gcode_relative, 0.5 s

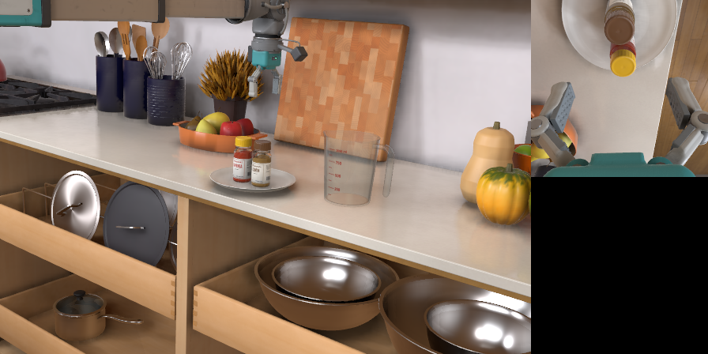R 119 874 213, 0 0 -100, 0 -100 0, 70. Camera 1005 -261 417, -59 77 -26, 78 62 5

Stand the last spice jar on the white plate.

M2
